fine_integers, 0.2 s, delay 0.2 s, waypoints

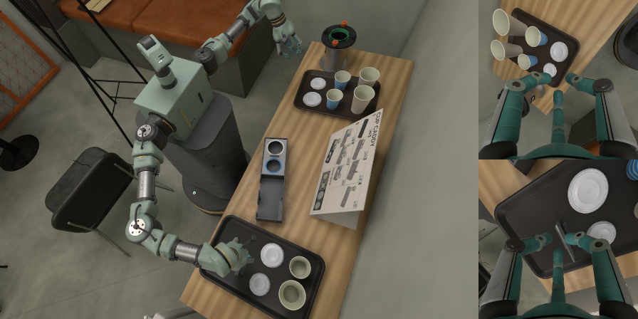R 528 -435 119, 2 20 -98, 56 -81 -16, 24, tips 0 -20 147, 17 10 146, -17 10 146. L 382 415 293, 41 0 -91, -45 -87 -20, 27, tips 0 22 147, 19 -11 146, -19 -11 146. Base. Camera 706 -468 1130, -32 33 -89, 88 45 -15
52776,-43542,11870,-28226,-8597,-1099,2395,0,-2017,14651,1731,1034,14631,-1687,996,14630,38188,41469,29255,-28707,7624,-6109,2730,0,2188,14659,1885,-1054,14609,-1860,-1073,14612,0,0,0

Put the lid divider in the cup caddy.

53257,-46667,9070,-28332,-7781,-813,2419,0,-2036,14787,1745,1031,14627,-1668,967,14663,38194,41539,29196,-28762,7744,-6206,2771,0,2189,14692,1920,-1064,14622,-1891,-1083,14624,8,38,0
